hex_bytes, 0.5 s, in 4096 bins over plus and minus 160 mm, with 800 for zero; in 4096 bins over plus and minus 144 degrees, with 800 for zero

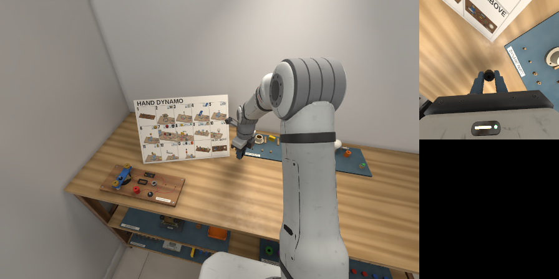R 141 647 554, 0 100 0, 65 0 76, 23. Base. Camera 730, 0 71 71, 100 0 0

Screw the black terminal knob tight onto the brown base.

A413FB7C67FB804615FFF800800800
